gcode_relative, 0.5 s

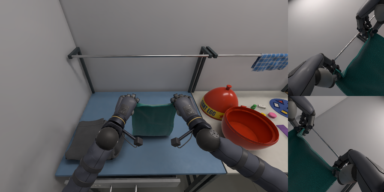R 548 -144 1126, 79 9 -60, 54 34 77, 0, tips 14 45 121, 20 58 125, 4 55 124, -13 52 122, -27 54 109. L 552 46 1124, 79 -12 -60, -53 36 -77, 0, tips 17 -44 122, 25 -56 125, 4 -54 124, -12 -50 122, -27 -52 110. Base. Head 0 42. Camera 134 0 1549, 74 0 -67, 0 -100 0

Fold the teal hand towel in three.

T1 G91 G1 X-48.0 Y0.6 Z-52.5 A-1.0 B7.0 C-0.1 S0.0
T2 G91 G1 X-48.3 Y0.2 Z-52.0 A1.0 B7.2 C0.1 S0.0
T2 M100 (index) 0.0 1.0 0.1
